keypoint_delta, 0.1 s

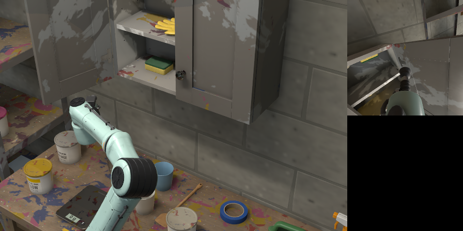R -296 996 1588, -2 2 100, -100 -4 -2, 40. Camera 2448, -1 56 83, 100 2 0

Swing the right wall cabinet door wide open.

R537501498526498493527498506
